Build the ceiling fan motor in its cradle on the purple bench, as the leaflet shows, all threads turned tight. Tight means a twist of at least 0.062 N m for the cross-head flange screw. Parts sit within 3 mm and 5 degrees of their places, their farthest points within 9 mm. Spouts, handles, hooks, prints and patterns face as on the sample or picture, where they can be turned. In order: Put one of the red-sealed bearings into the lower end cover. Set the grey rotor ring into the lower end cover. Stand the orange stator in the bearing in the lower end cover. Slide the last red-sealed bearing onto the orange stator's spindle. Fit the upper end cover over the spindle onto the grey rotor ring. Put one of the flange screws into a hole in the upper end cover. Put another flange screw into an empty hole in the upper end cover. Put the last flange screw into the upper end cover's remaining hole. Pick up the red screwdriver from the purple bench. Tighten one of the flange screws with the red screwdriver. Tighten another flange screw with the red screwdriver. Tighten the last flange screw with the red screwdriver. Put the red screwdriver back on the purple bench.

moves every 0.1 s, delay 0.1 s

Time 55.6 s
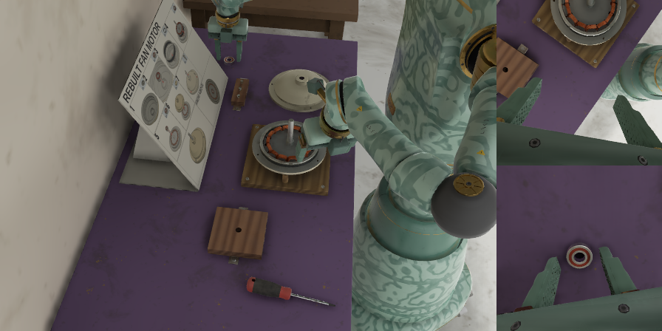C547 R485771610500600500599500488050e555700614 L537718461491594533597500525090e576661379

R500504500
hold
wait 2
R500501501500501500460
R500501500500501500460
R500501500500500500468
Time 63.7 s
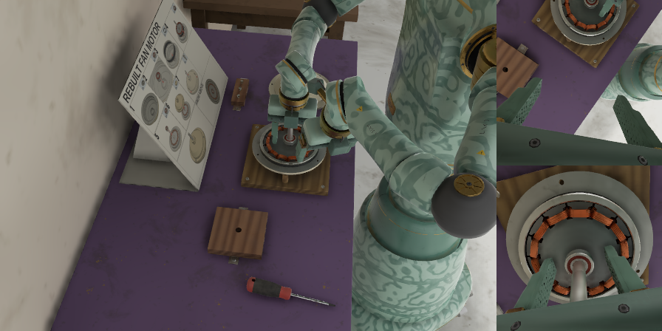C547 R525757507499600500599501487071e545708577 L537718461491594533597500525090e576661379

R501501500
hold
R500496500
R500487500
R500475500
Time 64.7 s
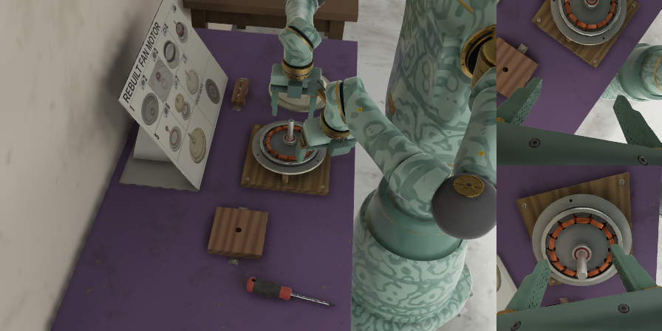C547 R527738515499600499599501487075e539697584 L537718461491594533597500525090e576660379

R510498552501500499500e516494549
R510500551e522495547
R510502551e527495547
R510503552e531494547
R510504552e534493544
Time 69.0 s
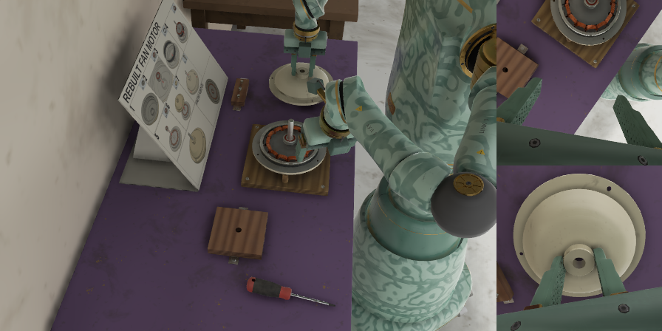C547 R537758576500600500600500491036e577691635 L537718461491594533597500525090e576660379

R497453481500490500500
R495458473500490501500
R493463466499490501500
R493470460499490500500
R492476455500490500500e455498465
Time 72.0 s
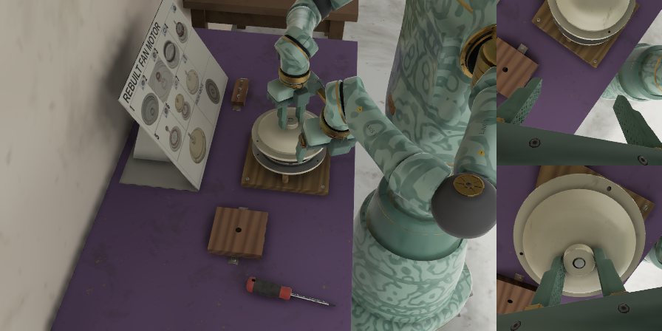C547 R525742507500600500587500549036e541702576 L537718461491594533597500525090e576661379

R500508500
hold
R501499500
hold
hold
hold
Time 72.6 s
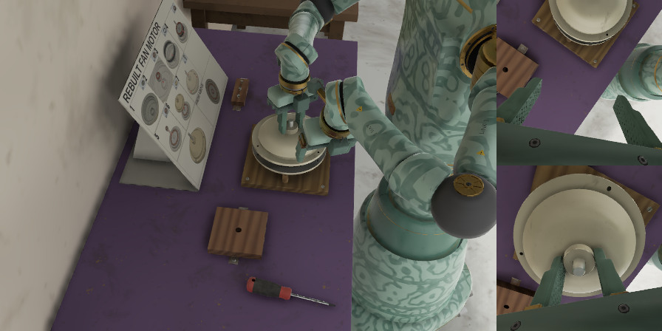C547 R525745507500600500587500549036e543705576 L537718461491594533597500525090e576661379

R500504500
R501508500
R501510500
R501509500500500501500
R501509500
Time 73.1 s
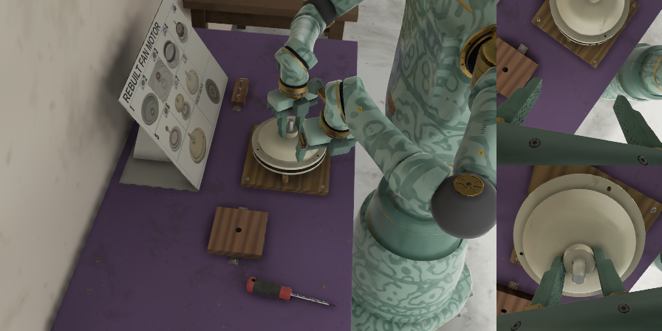C547 R525748507500600500587500549036e544707576 L537718461491594533597500525090e576661379

R500509500
R500512501
R500515501
R500518501
R500521501
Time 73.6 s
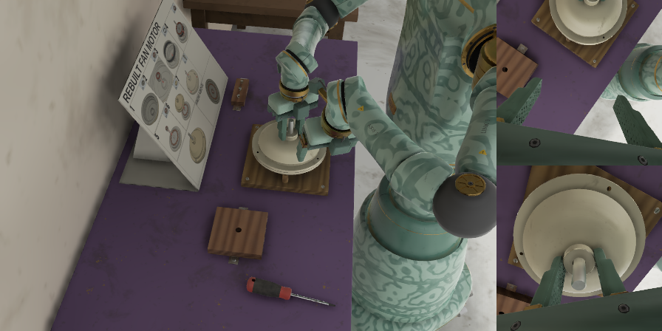C547 R525751507500600500587500549037e546708575 L537718461491594533597500525090e576661379

hold
R500519501
hold
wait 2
R500510501
R500502501e502502500
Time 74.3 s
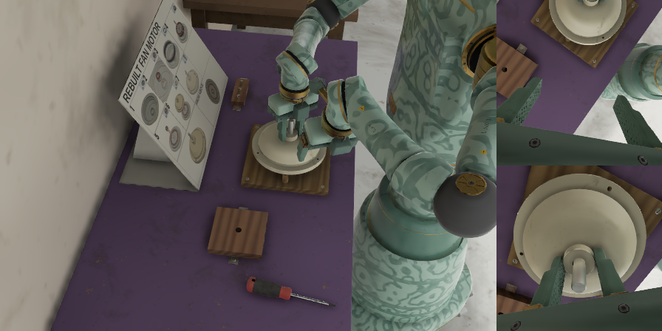C547 R525751507499600500587501549037e546709575 L537718461491594533597500525090e576661379

R500500501e502501500
Re500499499
hold
hold
R500502500500500500514
hold
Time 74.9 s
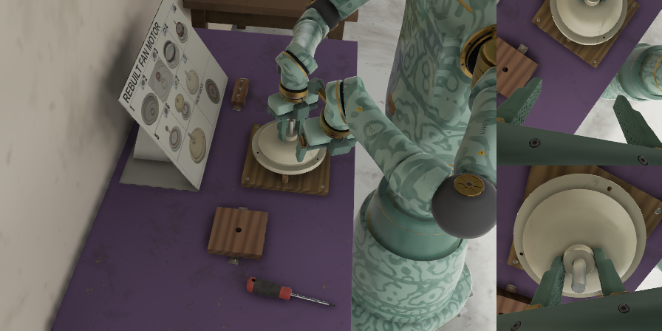C547 R525751507499600500587501549037e547709575 L537718461491594533597500525090e576661379

hold
hold
R501499500
R501491501
R501480501
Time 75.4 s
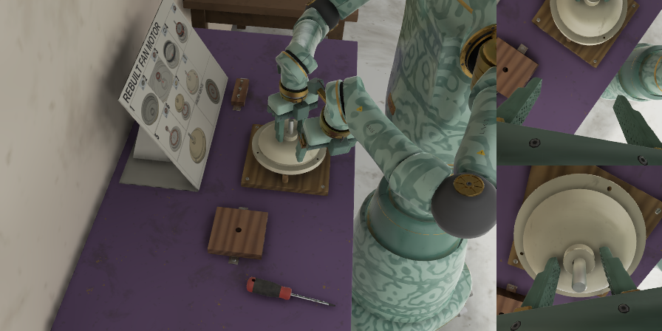C547 R525751507499600500587501549051e546709575 L537718461491594533597500525090e576661379

R500465501500499500500
R498455504500498500500
R492457516501497499500
R486466529501496499500e488472524
R481484540500495499500e501490531
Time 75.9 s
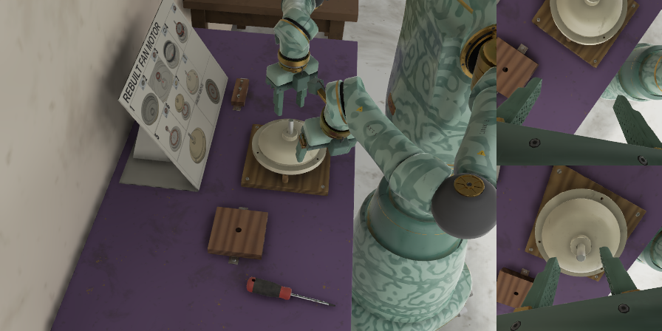C547 R523730512499600500585501552051e537695579 L537718461491594533597500525090e576661379

R477503546500495500500e511505534
R476517547500495500500e518514531
R477523545500496500500e521519525
R478527544500496500500e523521520
R478530543501495500500e523521515
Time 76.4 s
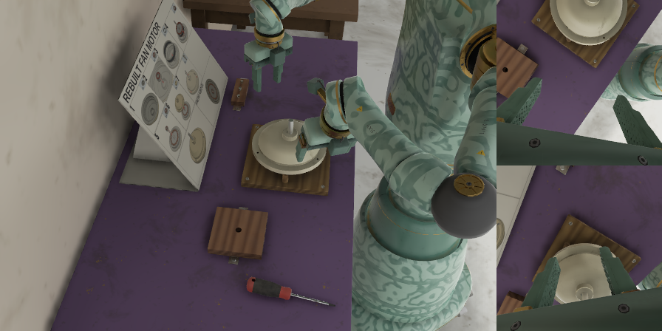C547 R510734536500600499580500559051e543698596 L537718461491594533597500525090e576661379

R478532543501495500500e522520510
R480534541500495501500
R481537537500496501500
R483540533501496501500
R488537523501496501500
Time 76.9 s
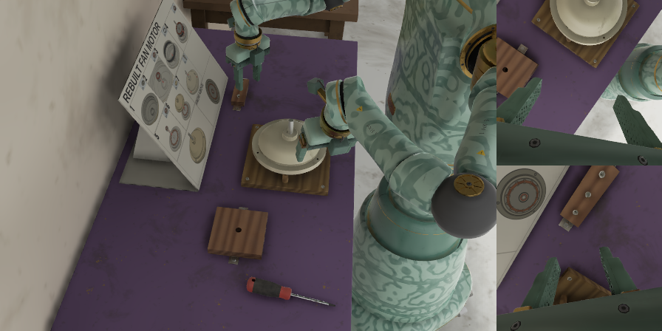C547 R499752557501600499575500566051e554709601 L537718461491594533597500525090e576661379

R494530512500497501500
R498517504
hold
R500502500
hold
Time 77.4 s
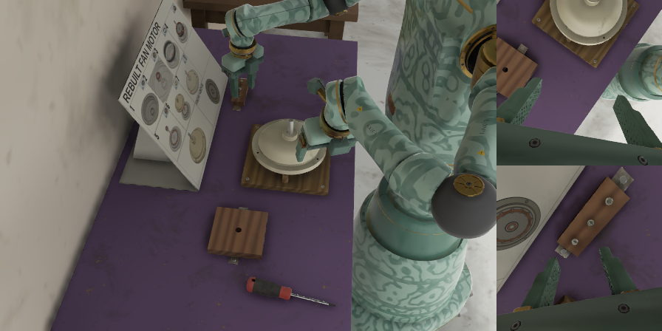C547 R496762562500600499572500569051e557712600 L537718461491594533597500525090e576661379

hold
hold
R496507502500500500472
R493513504
R494515503
R497513502
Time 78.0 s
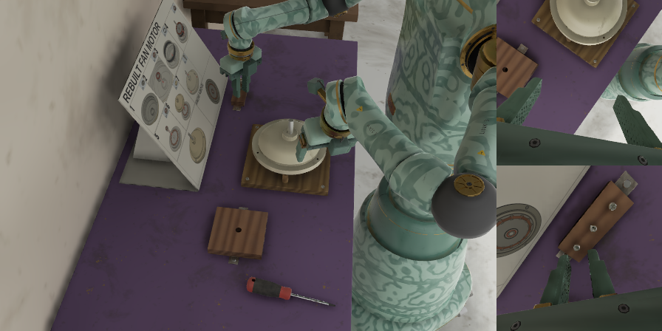C547 R494765563500600500572500569023e557713599 L537718461491594533597500525090e576661379

R499508501
hold
hold
R501501500
hold
hold
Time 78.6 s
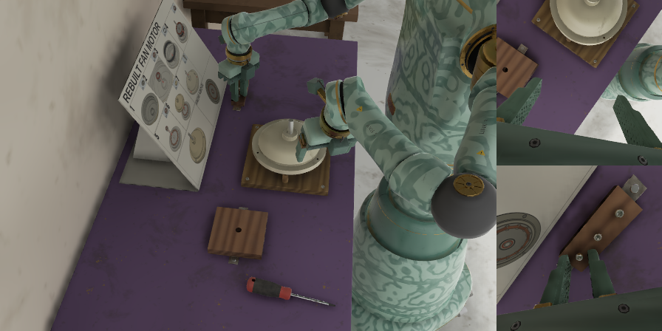C547 R494768564500600499572500569023e557713598 L537718461491594533597500525090e576661379

hold
R500501500501500500486
hold
hold
R500501500499500500497
hold
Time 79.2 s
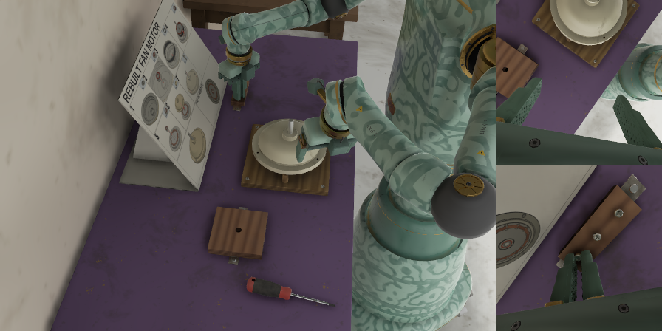C547 R494768564500600500572500569008e557713598 L537718461491594533597500525090e576661379

hold
hold
hold
R501491500
R502480498
R507471490
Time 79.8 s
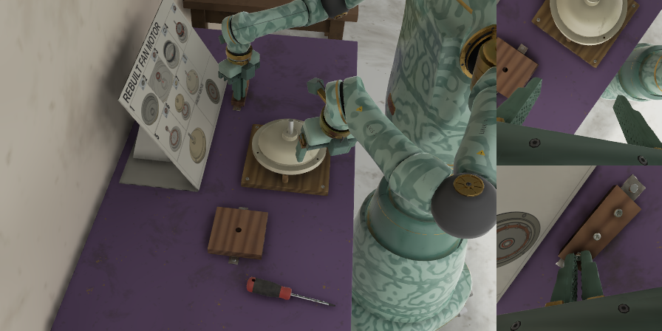C547 R494767564500600500572500569007e557713598 L537718461491594533597500525090e576661379

R513466480
R519467472
R524471466
R527475462e490493494
R528478460e487492491
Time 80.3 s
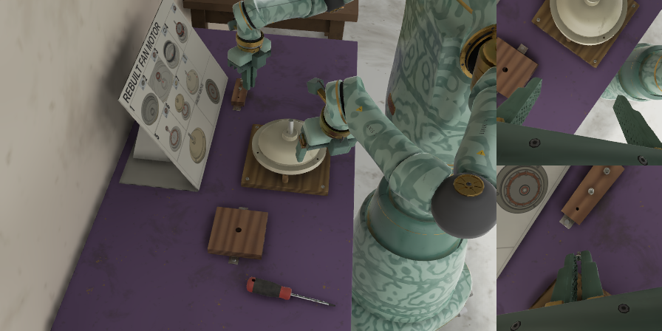C547 R502750552499600500572501569007e554709600 L537718461491594533597500525090e576661379

R528480459e484489489
R528482458e481486486
R528482458e479484483
R529482458e478484480
R529483458e478482475
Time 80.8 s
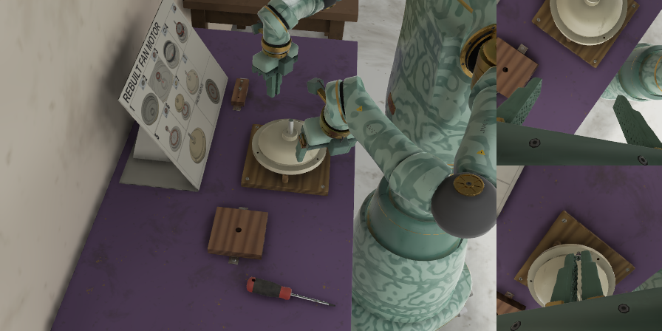C547 R517738531499600500572501569007e546704593 L537718461491594533597500525090e576661379

R529484458e479482471
R529488457e483485466
R530495456e488490462
R529506458e497501461
R526519462500500500500e506514464
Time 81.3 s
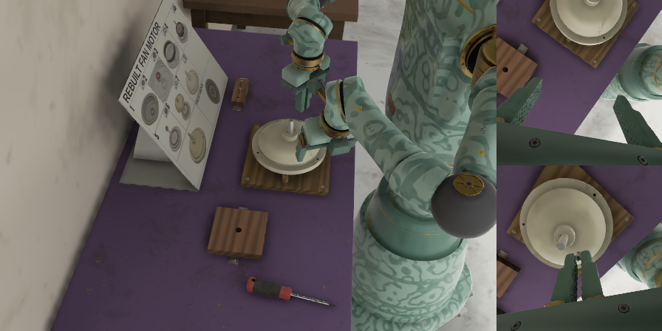C547 R533731508500600500572500569007e537696577 L537718461491594533597500525090e576660379

R519533472e517527472
R513542481e526534483
R507539491e526531492
R503530497
R501518500
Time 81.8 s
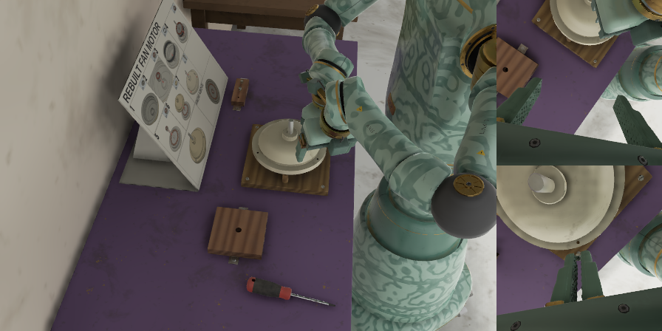C547 R543747494500600500572500569007e547710564 L537718461491594533597500525090e576661379

R500507500
hold
hold
hold
R499507500
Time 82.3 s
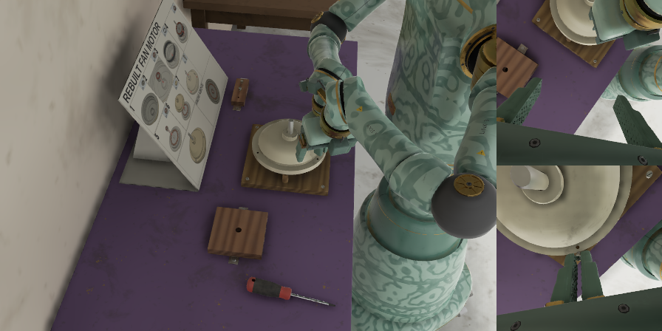C547 R543751494500600500572500569007e550713564 L537718461491594533597500525090e576661379

R499514499
R499514499
R500511499
R500509500
R500508500
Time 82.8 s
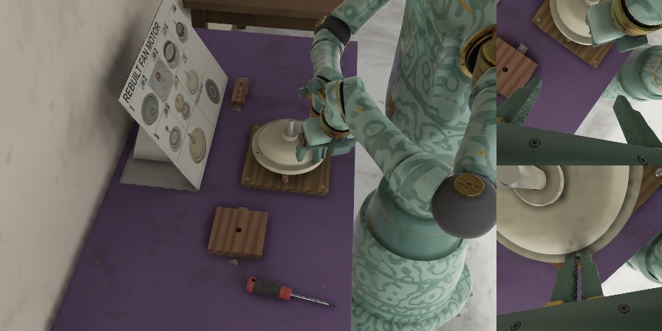C547 R542757494500600500572500569007e553715564 L537718461491594533597500525090e576661379

R499506500
hold
hold
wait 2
R499504501500500500515
hold
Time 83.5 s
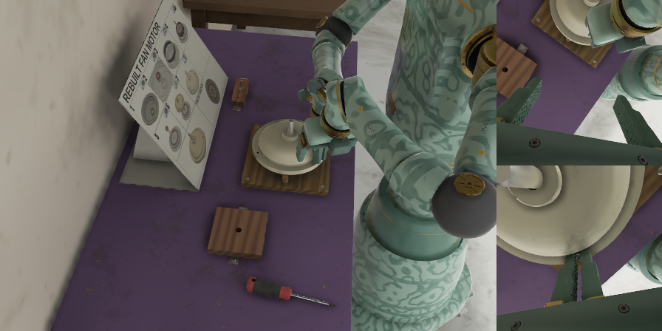C547 R543758494500600500572500569007e553716564 L537718461491594533597500525090e576661379

hold
hold
R500497500
R500488500500501500500
R500474501500503500500e486487500
R499462503500506500500
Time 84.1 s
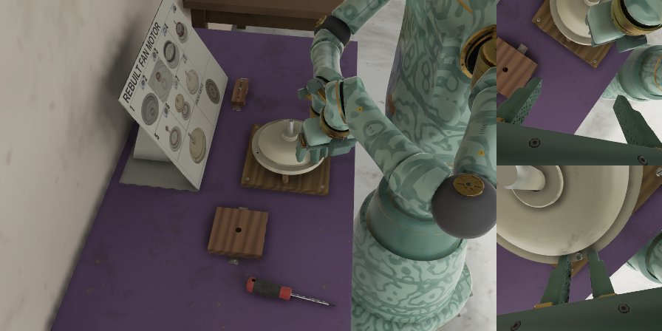C547 R542757494500600500572500569022e552715564 L537718461491594533597500525090e576661379

R496455508500509500500
R492455515500509500500
R487462525500509499500
R482473535500510499500e485473533
R478487541500510499500e496487538
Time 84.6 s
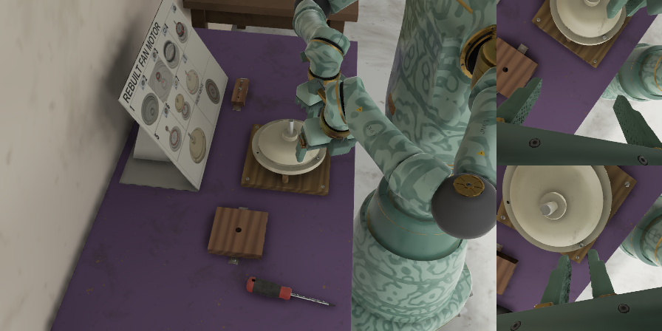C547 R538733500499600499582501557022e538698570 L537718461491594533597500525090e576661379

R475501544501510500500e505498540
R475511544501510500500e512506538
R475517543500509500500
R476520542500509500500
R476521542500510500500
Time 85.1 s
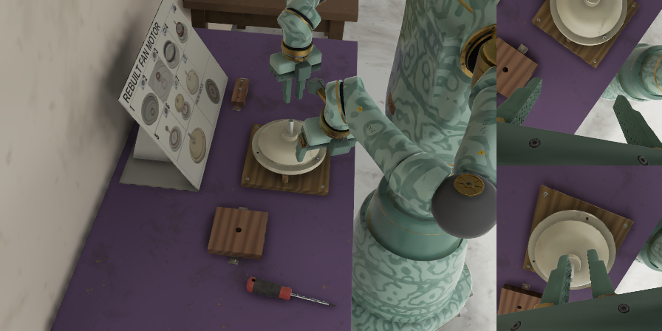C547 R525734523500600499591500541022e541699590 L537718461491594533597500525090e576660379

R476522542501510500500e520513523
R477522541501509500500
R477522542500509501500
R476521541500510501500
R476522541500510501500
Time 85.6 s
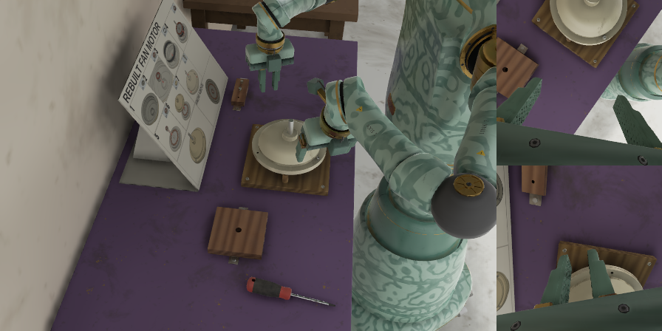C547 R511745545500600500597500524022e552705603 L537718461491594533597500525090e576661379

R477522540500509500500e512506507
R477523540500509500500
R478525538500510501500
R481526533501509501500
R487523522501506501500
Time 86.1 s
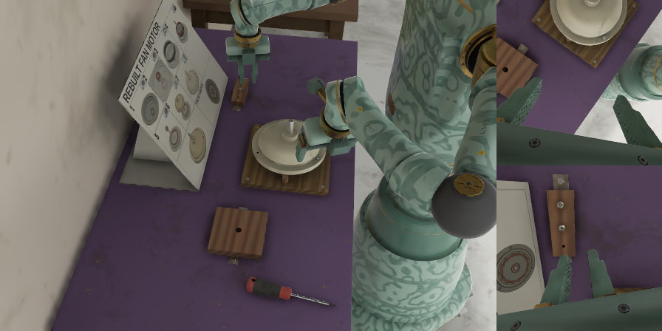C547 R499756565501600499600499508022e558708607 L537718461491594533597500525090e576661379

R493516511500504501500
R497508504
hold
hold
hold
hold
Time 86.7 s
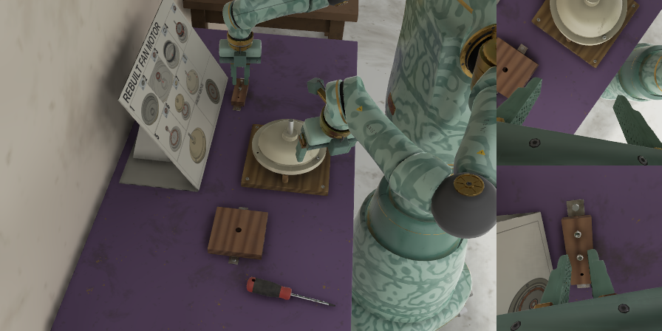C547 R494764574500600500600500500022e559709607 L537718461491594533597500525090e576661379

hold
R500505499
R500509498
R500511498
R500510499
R500506500
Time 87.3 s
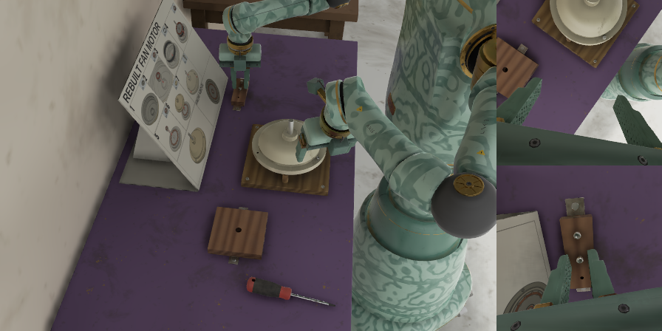C547 R494767573500600500600500500022e559710605 L537718461491594533597500525090e576661379

hold
hold
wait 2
R501501500500500500486
hold
hold
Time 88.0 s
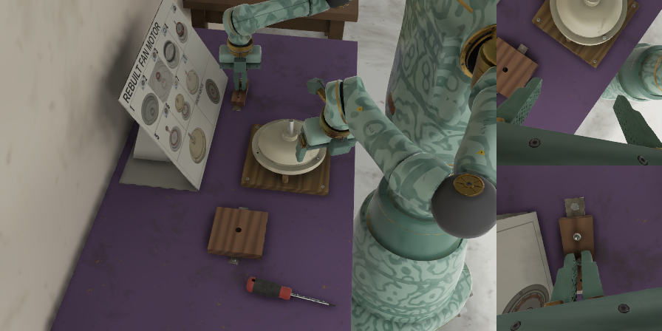C547 R494768573500600500600500500008e559710605 L537718461491594533597500525090e576661379

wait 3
R500493500
R502483497
R510478487
R519478475
R525480467
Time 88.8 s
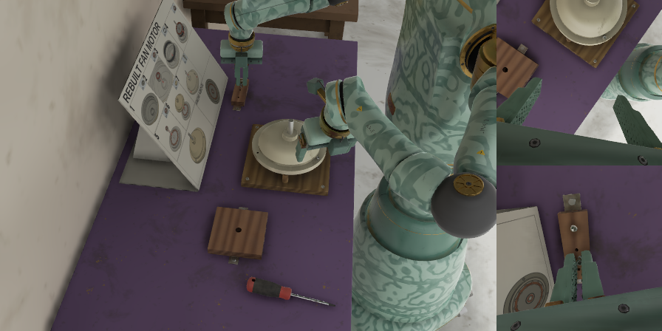C547 R495763572500600500600500500008e559709607 L537718461491594533597500525090e576661379

R527482464
R529485462
R530486460e494501491
R531487460
R530489460
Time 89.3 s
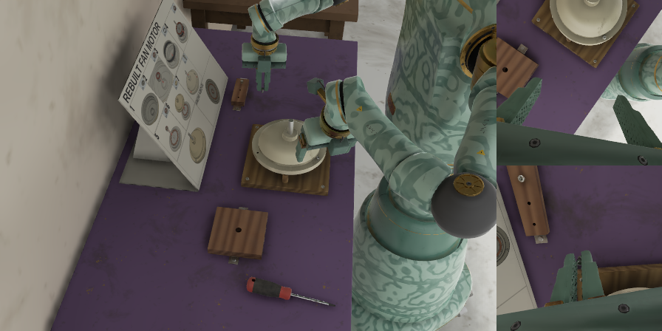C547 R511752552499600500600501500008e558709606 L537718461491594533597500525090e576661379

R530491460
R529494462
R523500470e493503482
R515506479
R508506490
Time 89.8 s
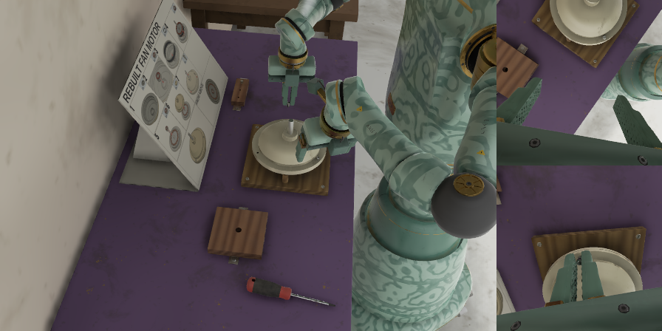C547 R526747532499600500600501500008e553709597 L537718461491594533597500525090e576660379

hold
hold
R500501500
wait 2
R500509498
R500516497
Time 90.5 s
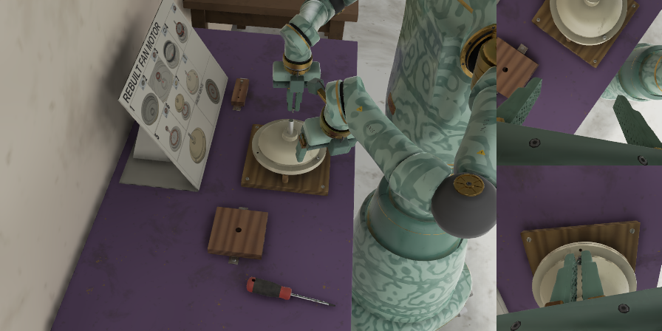C547 R528749530500600500600500500008e553710596 L537718461491594533597500525090e576660379

R501517497
R501514499
R501511500
R500509500
R500508500
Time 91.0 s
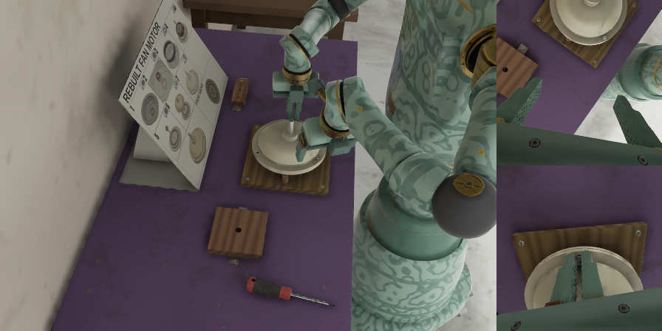C547 R528756529500600500600500500008e557714594 L537718461491594533597500525090e576660379

R500509499
hold
R500504499500500500497
hold
hold
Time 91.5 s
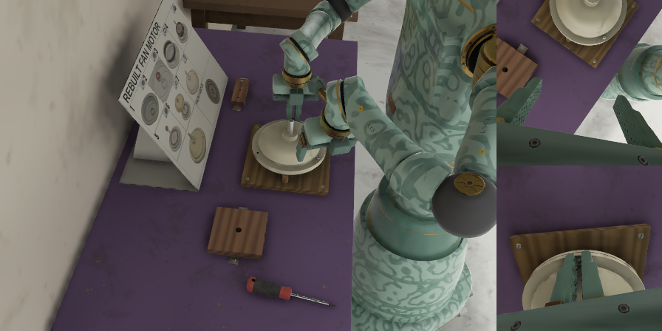C547 R529758529500600500600500500007e558715593 L537718461491594533597500525090e576660379

hold
hold
hold
R500504499500500500515
hold
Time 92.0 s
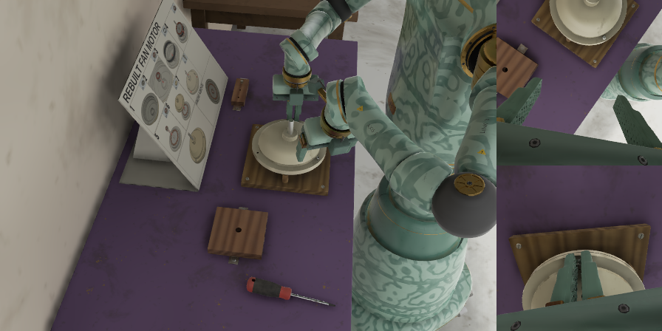C547 R529758529500600500600500500008e558715593 L537718461491594533597500525090e576660379

hold
hold
R498498499
R497489501500501500500e495496502
R491485512499506500500
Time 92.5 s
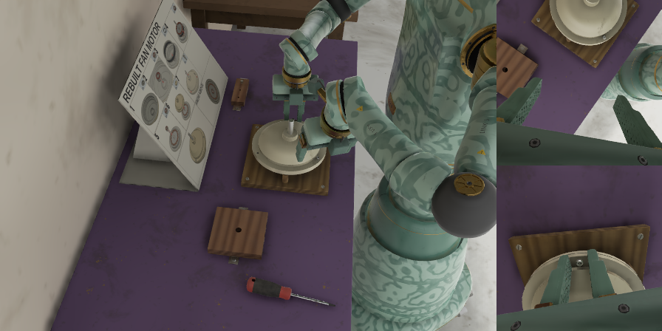C547 R528757529500600500600500499022e557715594 L537718461491594533597500525090e576661379

R483490528499511500500
R476496540500514500500
R473502544500516500500
R472505544500517501500e509495520
R472507544500516500500e509496516
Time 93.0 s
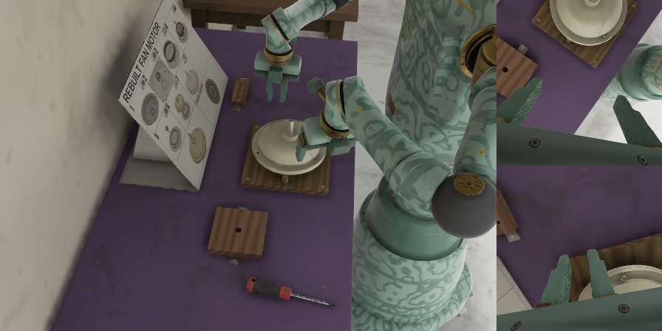C547 R518753544500600500598500479022e557710603 L537718461491594533597500525090e576661379

R473508544500516500500e506495514
R473509545500516501500
R473511544500516501500
R473513543500516500500
R477515536501514500500
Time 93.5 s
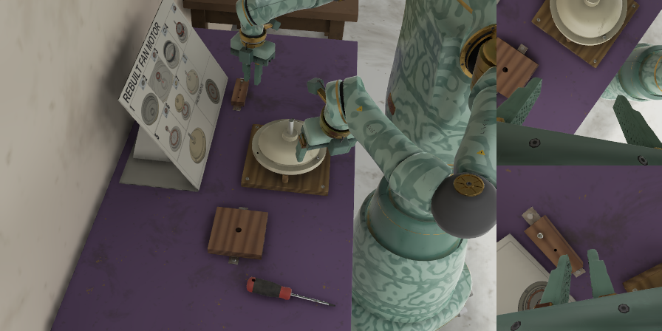C547 R501758570500600499585499447022e561708611 L537718461491594533597500525090e576661379

R484516525501511501500
R491513514500507501500
hold
hold
hold
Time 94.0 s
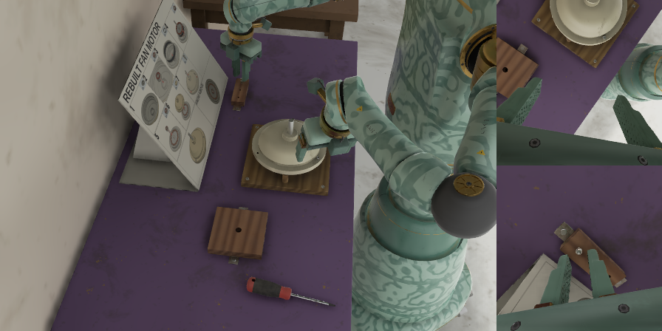C547 R495764580500600499576499436022e560707610 L537718461491594533597500525090e576661379

R501501500501500500500
hold
R500501500
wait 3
R500505500
R499510499
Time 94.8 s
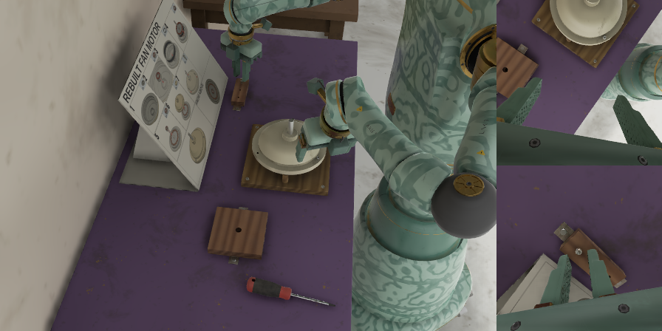C547 R495764580500600500576500436022e560707610 L537718461491594533597500525090e576661379

R500512499
R500510500
R500506501
hold
hold
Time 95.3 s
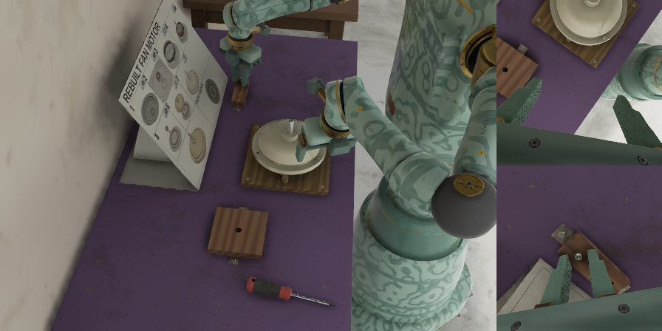C547 R494768580500600500577500436022e560709609 L537718461491594533597500525090e576661379

hold
hold
R501501500500500500486
hold
hold
R500501500
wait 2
R500492499
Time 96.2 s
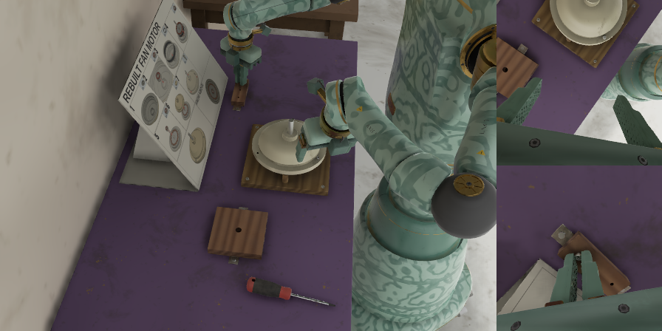C547 R495768580500600500577500436008e560709609 L537718461491594533597500525090e576661379

R501482495500501500500
R502478480500503500500
R504478464500505500500
R505481454500506500500
R506484450500506500500e486502478
